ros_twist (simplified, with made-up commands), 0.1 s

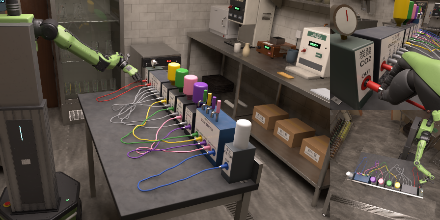R 306 -690 74, 6 -53 -85, -90 -39 18, 0, tips 15 39 124, 16 57 126, 7 44 71, -10 40 63. Base. Camera -1800 -502 845, 89 -16 -42, -16 -99 4

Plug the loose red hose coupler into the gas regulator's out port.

twist: {linear: {x: 0.000, y: 0.000, z: 0.000}, angular: {x: 0.00, y: 0.00, z: 0.00}}
gripper: {position: 0.000}
thumb: {thumb_x: 0.000, thumb_y: 0.000, thumb_z: 0.000}
index: {index_x: 0.000, index_y: 0.000, index_z: 0.000}
middle: {middle_x: 0.000, middle_y: 0.000, middle_z: 0.000}
ring: {ring_x: 0.000, ring_y: 0.000, ring_z: 0.000}
cmd_vel: {linear: {x: 0.000, y: 0.000}, angular: {z: 0.00}}
